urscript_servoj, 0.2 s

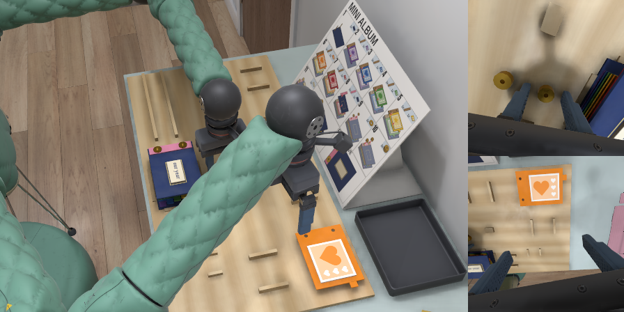R joints 99 82 -72 100 -84 116 -160, 624 -663 238, 0 0 -100, 0 -100 0, 110. L joints 94 -5 -91 88 -86 89 2, 620 -353 22, 0 0 -100, -100 3 1, 49. Torso joints 456. Camera 290 -1255 1065, 25 64 -72, 92 -39 -2
servoj([1.7246, 1.4234, -1.2585, 1.7421, -1.4691, 2.0192, -2.7974]) # right
rq_move(0) # right
servoj([1.6459, -0.0960, -1.5860, 1.5331, -1.4990, 1.5465, 0.0297]) # left
rq_move(141) # left
set_torso([0.456])

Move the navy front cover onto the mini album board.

servoj([1.6555, -0.0958, -1.5764, 1.5324, -1.4898, 1.5554, 0.0297]) # left
